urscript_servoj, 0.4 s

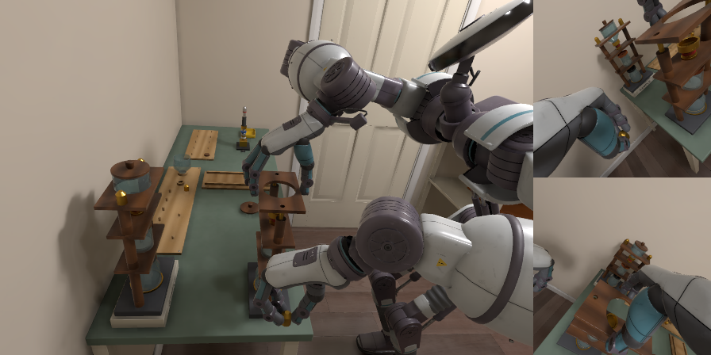R joints 135 5 -86 101 68 -97 93, 649 243 321, 0 -1 -100, 100 -1 0, 90, tips 23 2 154, 34 112 155, 9 112 155. L joints 106 89 -71 116 81 -57 15, 645 470 196, 0 1 -100, -97 25 0, 9, tips 21 -41 153, 34 -69 155, 9 -71 154. Torso joints 383. Base. Camera 745 845 679, -10 -87 -49, -99 7 8
servoj([2.3542, 0.0875, -1.4942, 1.7543, 1.1801, -1.6876, 1.6293]) # right
rq_move(63) # right
set_thumb([0.023, 0.002, 0.154]) # right
set_index([0.034, 0.112, 0.155]) # right
set_middle([0.009, 0.112, 0.155]) # right
servoj([1.8442, 1.5461, -1.2449, 2.0257, 1.4188, -0.9978, 0.2689]) # left
rq_move(236) # left
set_thumb([0.021, -0.041, 0.153]) # left
set_index([0.034, -0.069, 0.155]) # left
set_middle([0.009, -0.071, 0.154]) # left
set_torso([0.383])
set_base([0.000, 0.000, 0.0000])

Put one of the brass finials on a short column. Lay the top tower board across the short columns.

servoj([2.3323, 0.0889, -1.5185, 1.7674, 1.1566, -1.6713, 1.6478]) # right
rq_move(95) # right
set_thumb([0.022, 0.013, 0.154]) # right
set_index([0.034, 0.106, 0.155]) # right
set_middle([0.009, 0.106, 0.154]) # right
servoj([1.8423, 1.5454, -1.2466, 2.0250, 1.4176, -0.9958, 0.2691]) # left
rq_move(255) # left
set_thumb([0.021, -0.050, 0.151]) # left
set_index([0.033, -0.065, 0.154]) # left
set_middle([0.008, -0.067, 0.152]) # left
set_torso([0.384])
set_base([0.000, 0.000, 0.0001])
